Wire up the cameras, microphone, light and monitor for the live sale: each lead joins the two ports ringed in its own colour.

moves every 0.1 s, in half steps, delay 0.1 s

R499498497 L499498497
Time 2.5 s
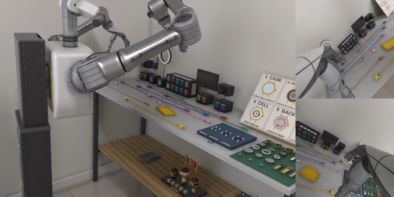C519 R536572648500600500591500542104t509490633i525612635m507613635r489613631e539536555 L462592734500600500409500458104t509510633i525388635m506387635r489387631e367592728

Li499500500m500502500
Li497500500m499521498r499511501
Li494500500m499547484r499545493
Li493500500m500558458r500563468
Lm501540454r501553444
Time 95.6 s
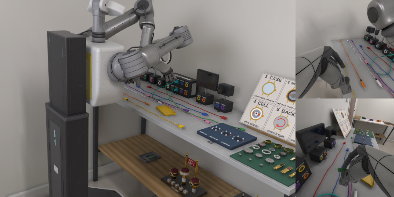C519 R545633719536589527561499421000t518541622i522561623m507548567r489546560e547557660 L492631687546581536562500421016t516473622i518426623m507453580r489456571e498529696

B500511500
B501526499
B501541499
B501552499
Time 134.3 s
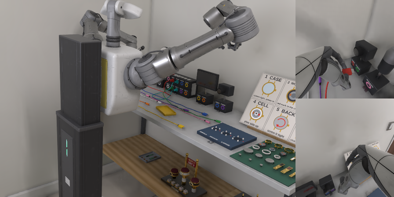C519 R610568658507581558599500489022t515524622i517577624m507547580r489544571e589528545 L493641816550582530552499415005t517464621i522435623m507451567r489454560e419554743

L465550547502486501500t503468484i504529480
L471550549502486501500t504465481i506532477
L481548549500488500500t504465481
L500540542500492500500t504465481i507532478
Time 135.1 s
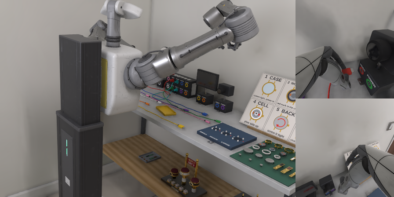C519 R610568658507581558599500489022t515524622i517577624m507547580r489544571e589528545 L490659836545582536563500422005t517464622i519434623m507451567r489454560e435568749

Lt504465481
Lt503469484i506529482
Lt502474488i505524486m500499498r500499499
Lt502479491i504519490r500499498
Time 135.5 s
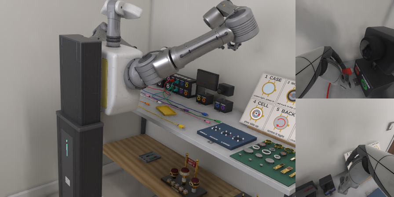C519 R610568658507581558599500489022t515524622i517577624m507547580r489544571e589528545 L492660837545582536563500422005t517464622i519435623m507451567r489453560e436569749

Lt501483493i503515493m500500499r500499499
L501498496t501483493
L504496495t501483493m500501501r500500501
Lt501483493
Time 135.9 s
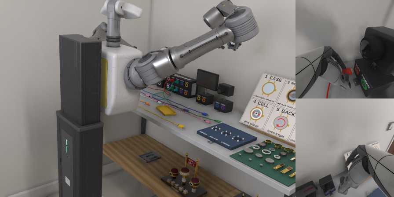C519 R610568658507581558599500489022t515524622i517577624m507547580r489544571e589528545 L492660837545582536563500422005t517464622i520434624m507451566r489453559e436569749

Lt501483494m500500501
Lt501483494m500500501
Lt501483494r500501501
L501496496t501483493
L504494495500498500500t501483493
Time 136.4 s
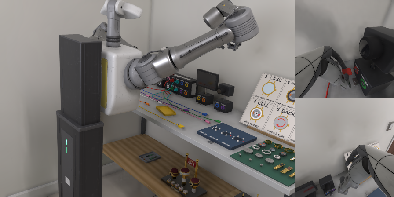C519 R610568658507581558599500489022t515524622i517577624m507547580r489544571e589528545 L493660837545582536563500422005t517464622i520434624m507451567r489454560e437569749

L508494496497496501500t501483493
L508494496497496503500t501483494
L507494498499496504500t501483494
L506494502t501483494
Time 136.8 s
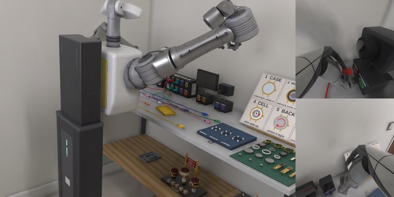C519 R610568658507581558599500489022t515524622i517577624m507547580r489544571e589528545 L494659837543583536565500424005t517464622i520434624m507451567r489454560e439569749

L507496504t501483493
L502498505t501483493
L498500506t501483493
L496502505t502480491i502519490
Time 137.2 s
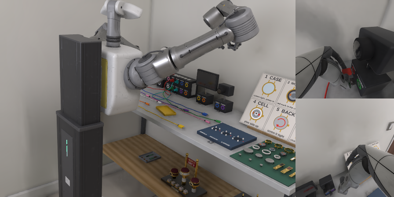C519 R610568658507581558599500489022t515524622i517577624m507547580r489544571e589528545 L495659838542583537565500424005t517464622i520434624m507451567r489454560e440570749

L498504506t503476490i503522488
L501502503t503473487i504525485
L506498500t503476490i504522488
L508496501t503472487i505525485
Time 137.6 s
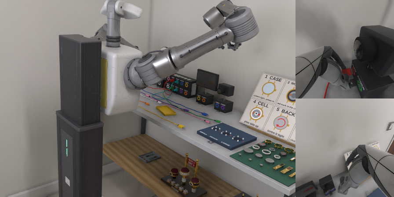C519 R610568658507581558599500489022t515524622i517577624m507547580r489544571e589528545 L495660839542583536565500424005t517465621i518435623m507451567r489454560e441571749

L510498501t504469485i506528483
Lt504466482i506530479
Lt505465481i507532478
Lt505465481
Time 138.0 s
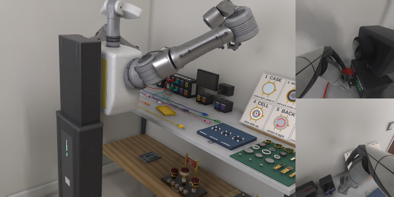C519 R610568658507581558599500489022t515524622i517577624m507547580r489544571e589528545 L495660839542583537565500424005t517464621i519434623m507451567r489454560e441571749

L506498500t504465481
Lt504465481
Lt504465481
Lt504465481
L508498503t504465481
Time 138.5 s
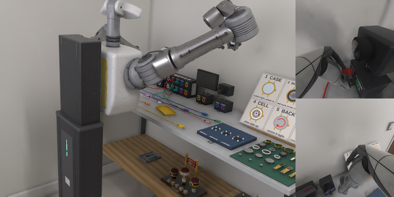C519 R610568658507581558599500489022t515524622i517577624m507547580r489544571e589528545 L495660839542583537565500424005t517464622i518434623m507451567r489454560e441571749

L513498506t504465481
L518500510t504465481
L521500512t504465481
L522500510t504466482i507532477
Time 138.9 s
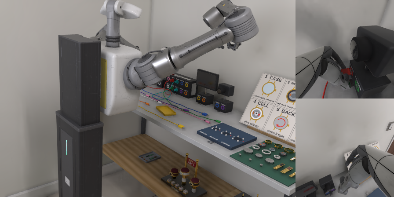C519 R610568658507581558599500489022t515524622i517577624m507547580r489544571e589528545 L497661840542583537566500424005t517464621i518434623m507451567r489454560e443573749

Lt504466482i508533477
L511498504t504466482
Lt504466482
Lt504467484i507531479
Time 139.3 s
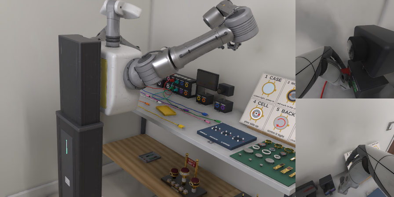C519 R610568658507581558599500489022t515524622i517577624m507547580r489544571e589528545 L497661841542583536566500424005t517464621i518434623m507451567r489454560e444573749

L508498501t501483494i503517492
L504498499t500501500i500501500
Li500499500
L504498499500500500500
Lt500500499i500499500
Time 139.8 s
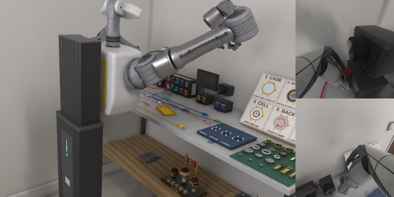C519 R610568658507581558599500489022t515524622i517577624m507547580r489544571e589528545 L498661841543583536565500424008t517466622i518432623m507451567r489454560e444573749

Lt500501500
L492496491t500503500i500498500e504496499
L483496482499502502500e494488500
L480494478499504502500e484484499
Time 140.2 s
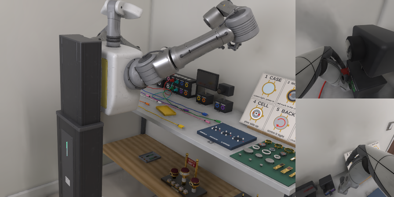C519 R610568658507581558599500489022t515524622i517577624m507547580r489544571e589528545 L497661840542583536565500424010t517468621i518431623m507451567r489454560e443571749

L477494480499506502500i500499500m500501505r500502504
L481496481499506502500t500501501m500502508r500503507
L481496481499504502500m500502508r500503507
L488496485498504499500m500500506r500501506
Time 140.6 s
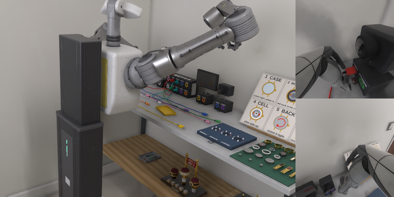C519 R610568658507581558599500489022t515524622i517577624m507547580r489544571e589528545 L493661837543584534562500422011t516469622i518430623m507453574r489456565e438568749

Li500499500m500500505r500500504
hold
Lr500500502
hold
